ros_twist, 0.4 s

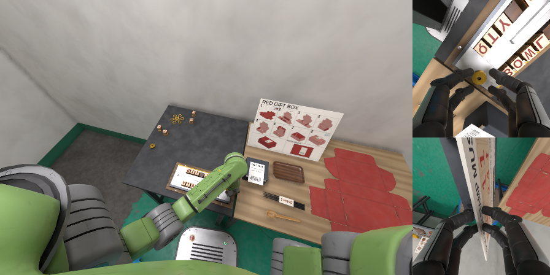R -17 -673 1248, -10 -36 -93, 98 14 -16, 0, tips 19 -7 146, 18 7 146, -18 7 146, -18 -6 146. L 364 -66 888, 0 0 -100, 85 53 0, 26, tips 19 21 146, 18 -21 147, -18 -21 146, -18 21 147. Base. Head 8 55. Camera 103 6 1672, 57 8 -82, 14 -99 0

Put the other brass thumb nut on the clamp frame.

right_twist: {linear: {x: 0.000, y: 0.001, z: 0.001}, angular: {x: 0.00, y: 0.00, z: 0.00}}
right_gripper: {position: 0.001}
right_thumb: {thumb_x: 0.000, thumb_y: 0.000, thumb_z: 0.000}
right_index: {index_x: 0.000, index_y: 0.000, index_z: 0.000}
right_middle: {middle_x: 0.000, middle_y: 0.000, middle_z: 0.000}
right_ring: {ring_x: 0.000, ring_y: 0.000, ring_z: 0.000}
left_twist: {linear: {x: 0.088, y: 0.206, z: 0.034}, angular: {x: -0.01, y: 0.00, z: 0.01}}
left_gripper: {position: 0.026}
left_thumb: {thumb_x: 0.000, thumb_y: 0.000, thumb_z: 0.000}
left_index: {index_x: 0.000, index_y: 0.000, index_z: 0.000}
left_middle: {middle_x: 0.000, middle_y: 0.000, middle_z: 0.000}
left_ring: {ring_x: 0.000, ring_y: 0.000, ring_z: 0.000}
cmd_vel: {linear: {x: 0.000, y: 0.000}, angular: {z: 0.000}}
head: {pan: 0.00, tilt: 0.00}
